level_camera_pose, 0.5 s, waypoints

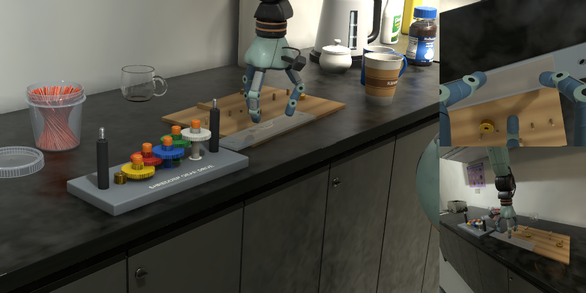R 104 390 1295, 0 100 3, -100 0 -6, 77, tips 0 -46 147, 40 23 146, -40 24 147. Base. Camera 447, 1 34 94, 100 -3 0
R526598574500600503400500494077t500500500i500500500m500500500 B500500500

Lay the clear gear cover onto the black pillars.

R519600566500600504401499515077
